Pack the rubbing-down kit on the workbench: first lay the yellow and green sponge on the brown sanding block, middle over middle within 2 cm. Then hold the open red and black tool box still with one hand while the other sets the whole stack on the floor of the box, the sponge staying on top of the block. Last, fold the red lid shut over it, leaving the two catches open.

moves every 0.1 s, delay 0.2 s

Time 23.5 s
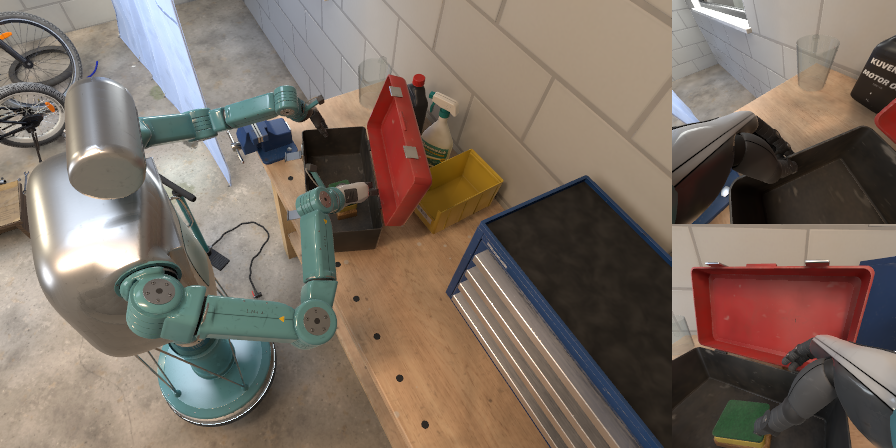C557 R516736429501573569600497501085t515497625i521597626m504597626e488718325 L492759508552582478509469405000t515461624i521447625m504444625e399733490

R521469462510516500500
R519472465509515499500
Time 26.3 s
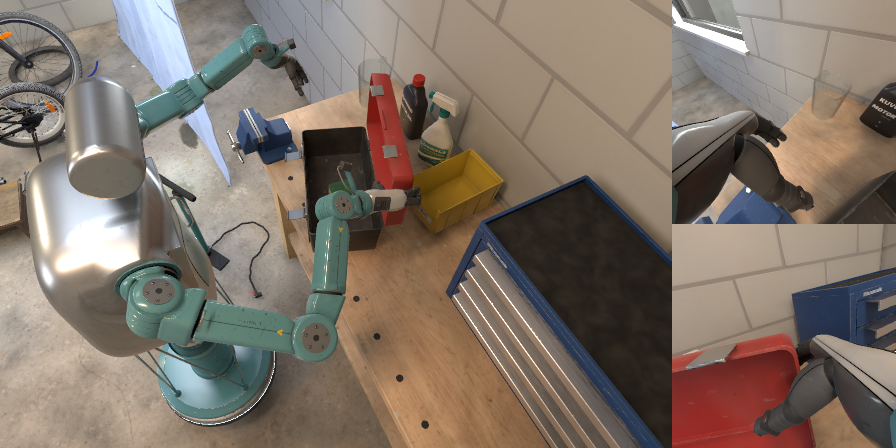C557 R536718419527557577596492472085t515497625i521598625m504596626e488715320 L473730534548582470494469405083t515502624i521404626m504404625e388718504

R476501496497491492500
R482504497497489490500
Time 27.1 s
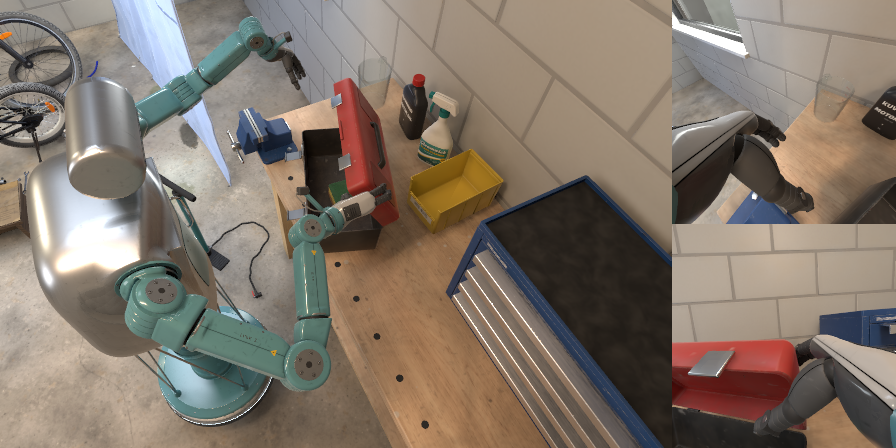C557 R518721417521557579592462503085t515497625i521596625m504597626e484718306 L472728536547582469493469405084t515503624i521404625m504404625e388717505

R482511501497486487500
R483513501497487487500e494500487
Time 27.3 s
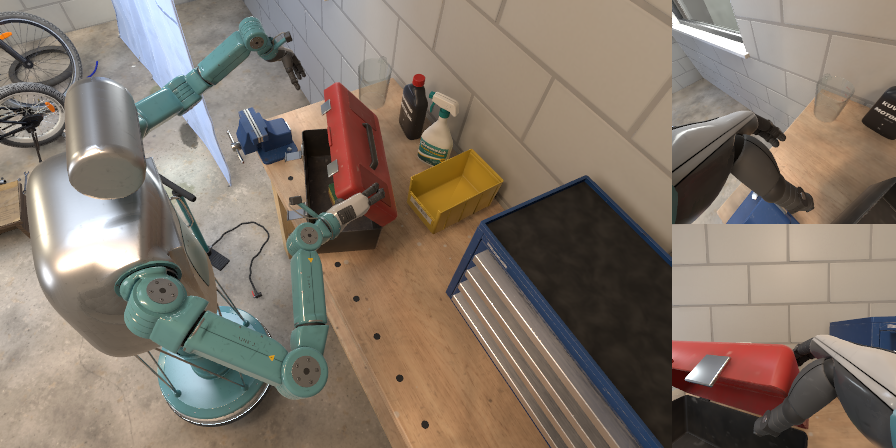C557 R512724417519557580586452515085t515497625i521596625m504596626e482719303 L472728536547582469493469405084t515503624i521404625m504404625e388717505

R483513500497487487500t501501500e494501488
R484514500498486488500e493504489
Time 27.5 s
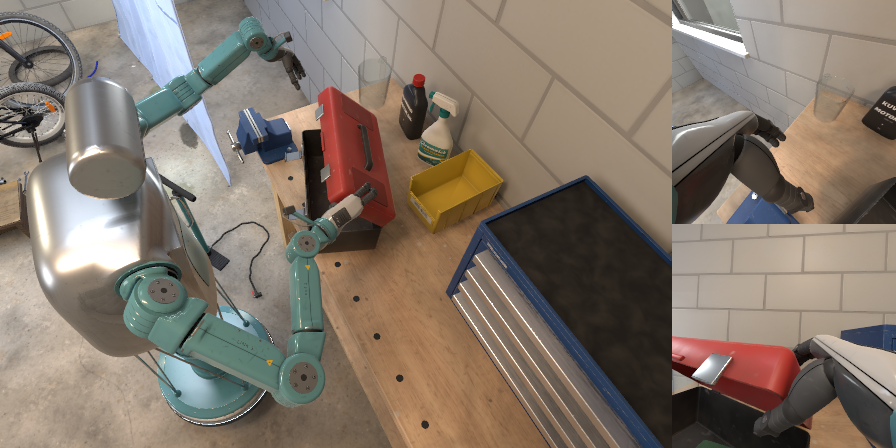C557 R509726417516557580579444524085t515497625i521596625m504597626e481720300 L472728536547582469493469405084t515503624i521404625m504404625e388717504

R485514500498486488500
R487514499498487487500t501502500
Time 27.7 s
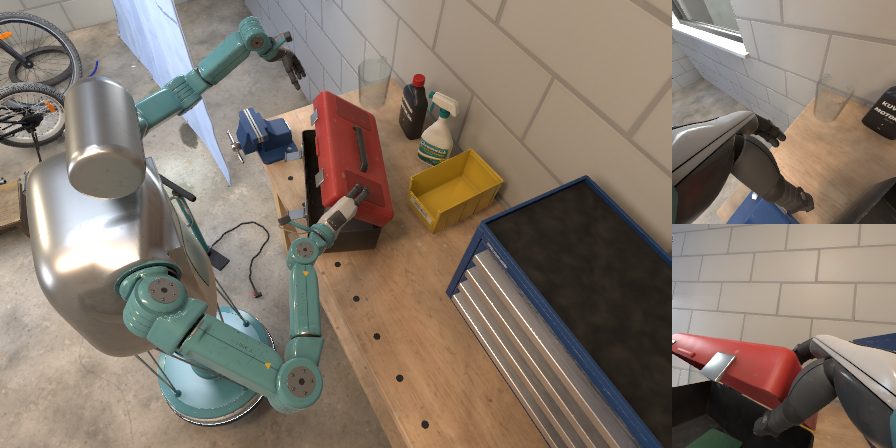C557 R506729417515557581573439530085t515496624i521596625m504596626e479721298 L472729536547582469493469405084t515503624i521404625m504404625e388717504

R487514498498486487500
R488515497498486488500
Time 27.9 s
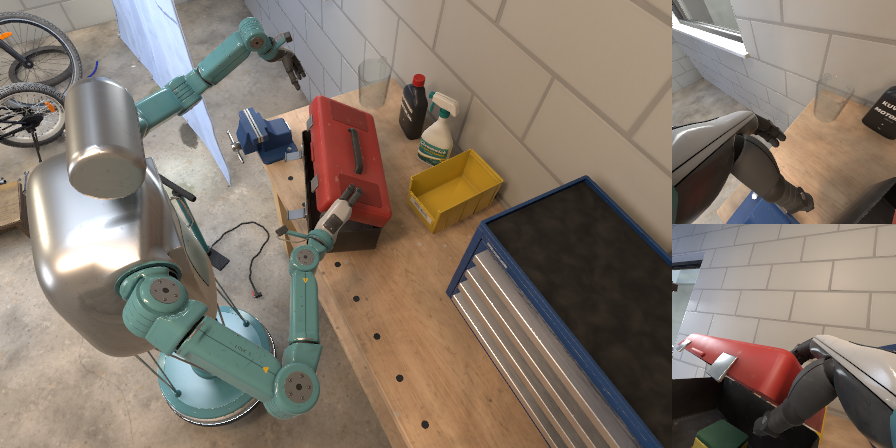C557 R503732417512557581563433538085t515496624i521596625m504596626e478722296 L472728536547582469493469405084t515503624i521404625m504404625e388717504

R490515497499488488500
R493514496499490490500
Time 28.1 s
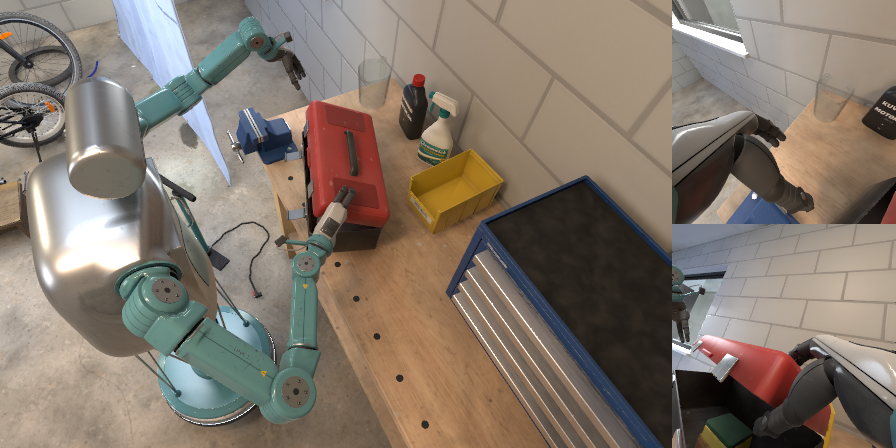C557 R500735416509557582552428545085t515497624i521596625m504597626e476724294 L472728536547582469493469405084t515503624i521404625m504404625e388717504

R495512494499492493500t500503500
R498508493500495496500
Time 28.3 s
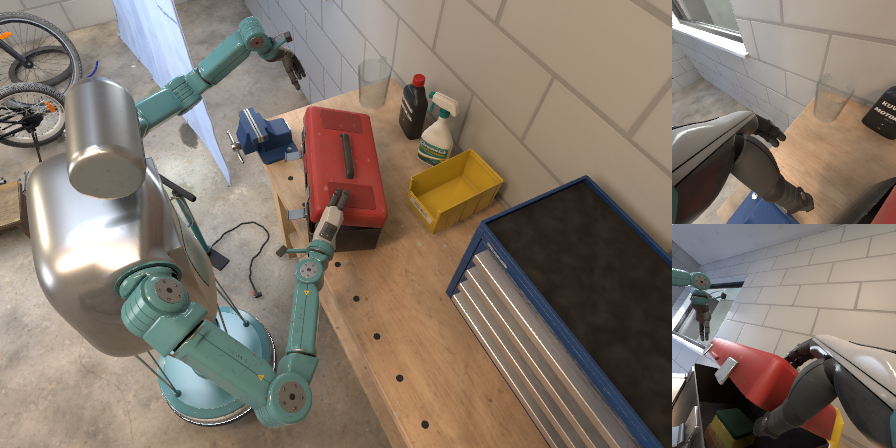C557 R497739415507557582540423550085t515496624i521596625m504597626e473728293 L472728536547582469493469405084t515503624i521404625m504404625e388717505

R500506492500498498500
R501503491t501504501
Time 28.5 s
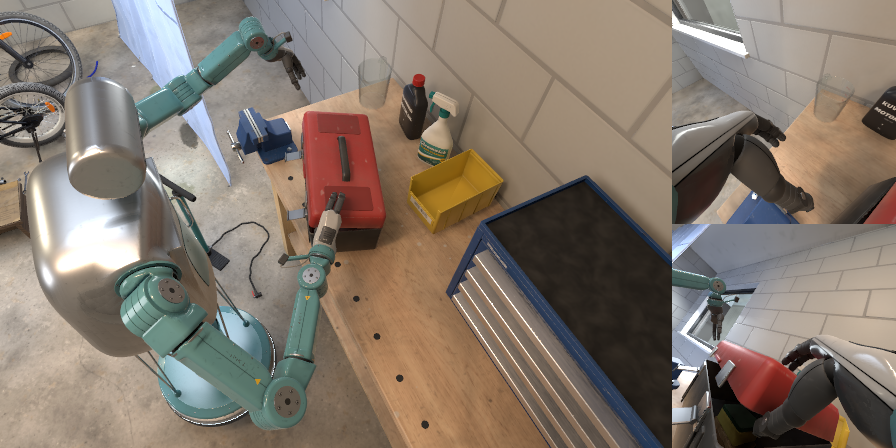C557 R497741414505557582535422552086t515496624i521596625m504596626e470731292 L472728536547582469493469405084t515503624i521404625m504404625e388717504

R501502490
R502498486499500501500
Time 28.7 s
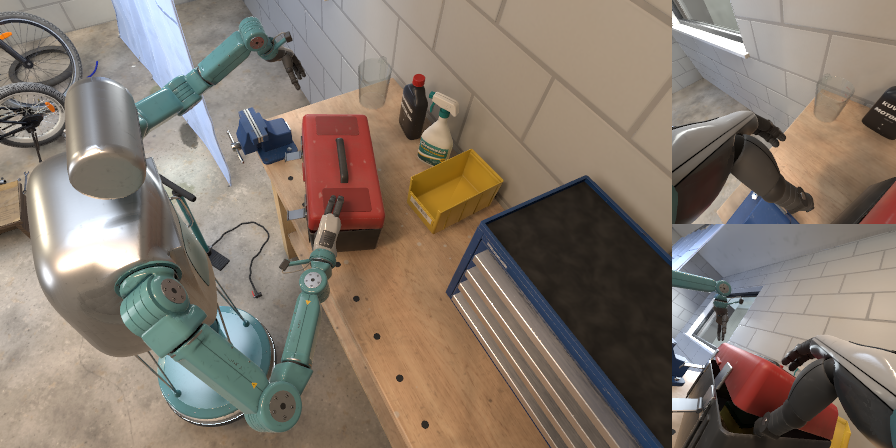C557 R497742412505557582534422552084t515498624i521596625m504596626e468732291 L472728536548582469493469405084t515503624i521404625m504404625e388717504

R504493481498501502500t500501501
R508483477495502503500t500499500
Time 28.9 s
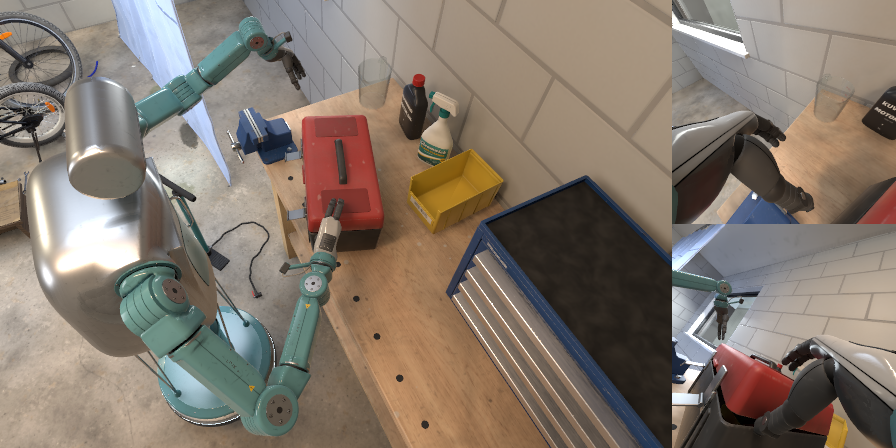C557 R497742410505557582534422552083t516499624i521596625m504596626e467731289 L472728536548582469493469405084t515503624i521404625m504404625e388717504

R511476476493503505500t499498500
R512475477493504505500
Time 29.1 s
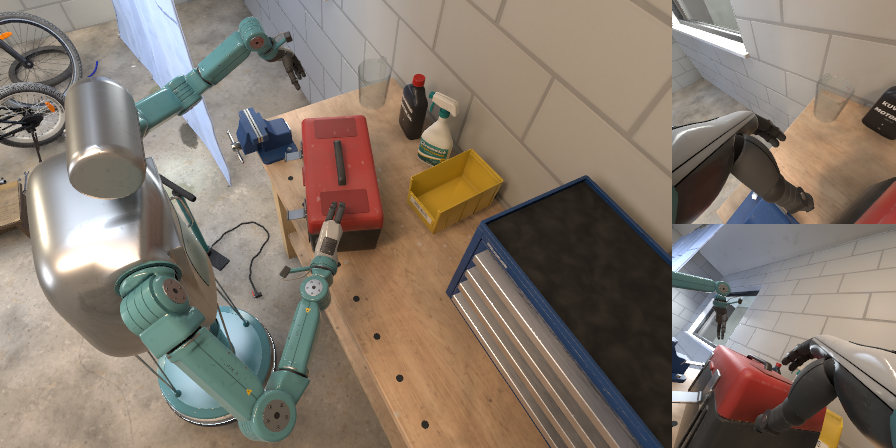C557 R498738404505560580536425555083t516499625i521596625m504596626e469724284 L472728536548582469493469405084t515503624i521404625m504404625e388717504

R511477480493504505500
R510479483493504505500
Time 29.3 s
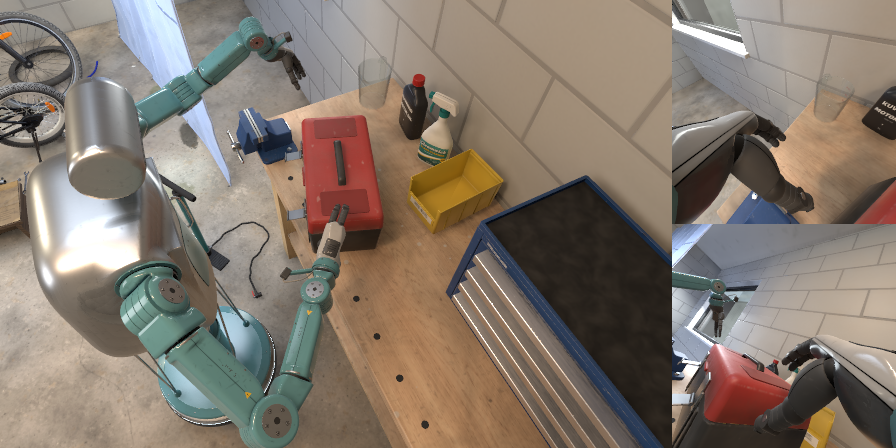C557 R501734400505564577540428557083t515498625i521596625m504596626e471712280 L472728536548582469493469405084t515503624i521404625m504404625e388717505

R509483487495503504500
R506488491496502502500
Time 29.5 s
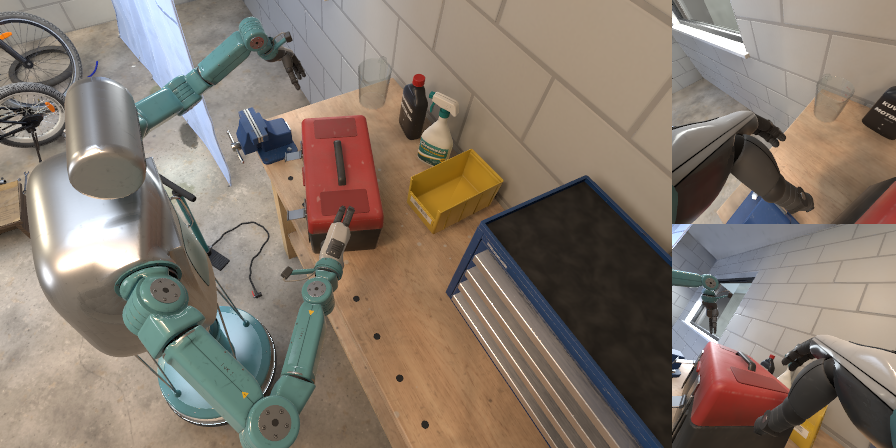C557 R503730396505567574544432559084t515497625i521596625m504596626e472702278 L472728536548582469493469405084t515503624i521404625m504404625e388717504

R503494495
hold
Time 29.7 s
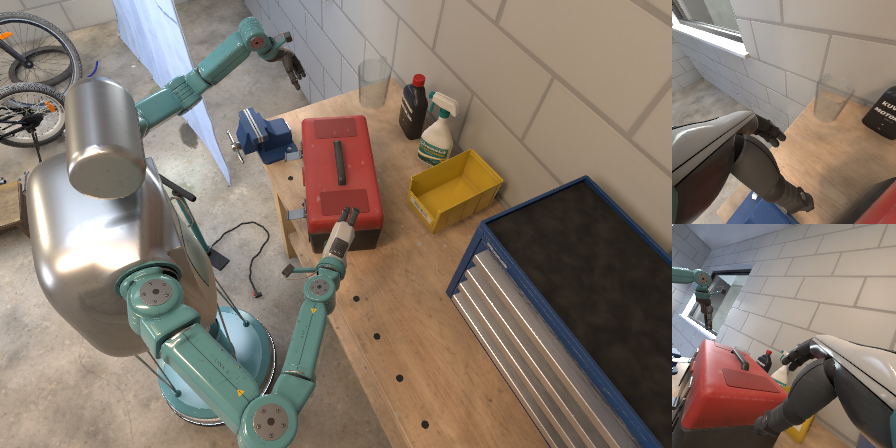C557 R504727394504570571547435560084t515497625i521596625m504596626e472696277 L472728536548582469493469405084t515503624i521404625m504404625e388717504

hold
hold
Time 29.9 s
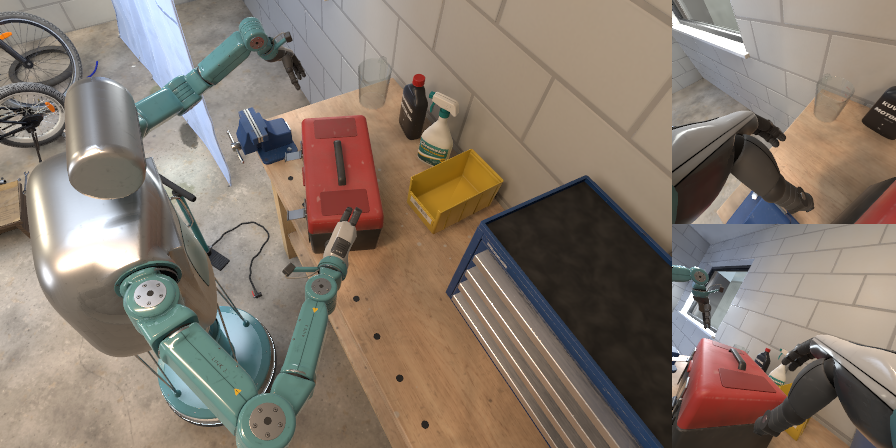C557 R505726393505571570548436561084t515497625i521596625m504596626e472695276 L472728536547582469493469405084t515503624i521404625m504404625e388717504

hold
hold
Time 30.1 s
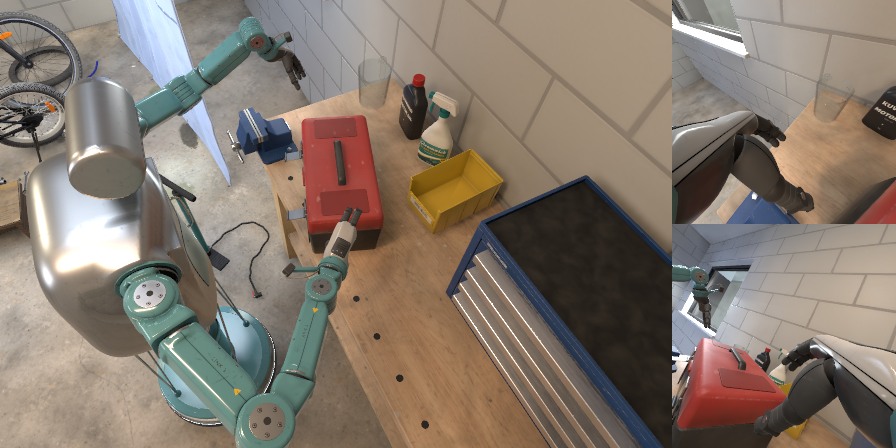C557 R505726393505571570548436561084t515497625i521596625m504596626e472695276 L472728536547582469493469405084t515503624i521404625m504404625e388717504

hold
hold
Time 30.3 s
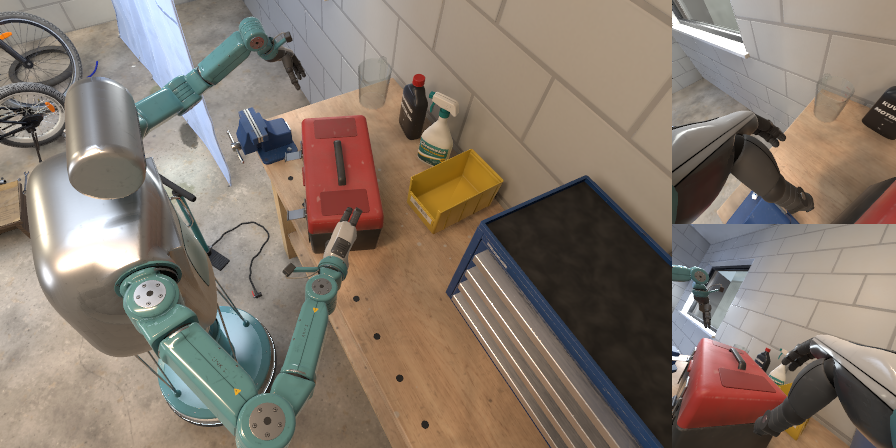C557 R505726393505571570547436561084t515497625i521596625m504596626e472695276 L472728536547582469493469405084t515503624i521404625m504404625e388717504

hold
hold
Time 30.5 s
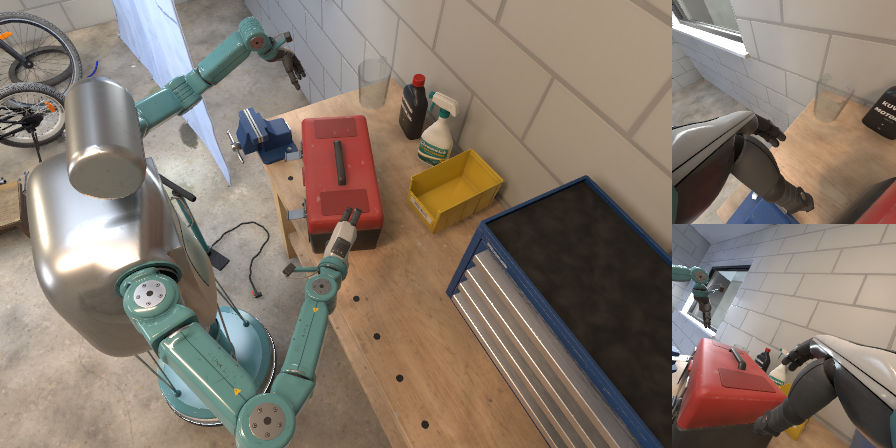C557 R505726393505571570547436561084t515497625i521596625m504596626e472695277 L472728536547582469493469405084t515503624i521404625m504404625e388717504

hold
hold
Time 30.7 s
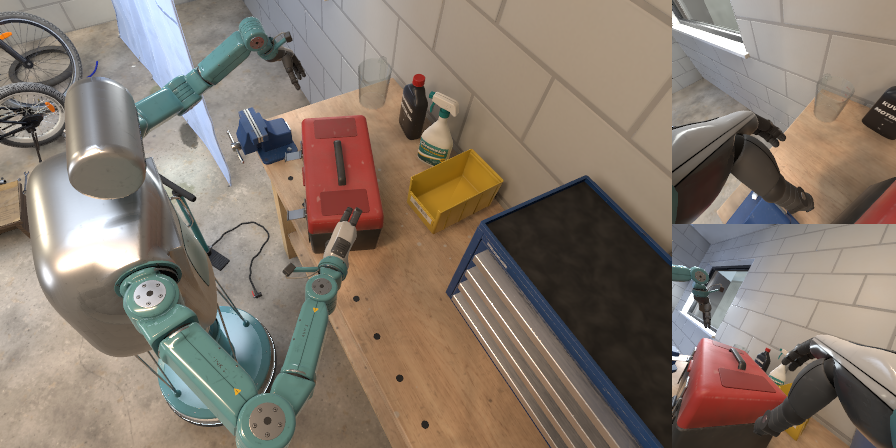C557 R505726393505571570547436561084t515497625i521596625m504596626e472695277 L472728536547582469493469405084t515503624i521404625m504404625e388717504

done
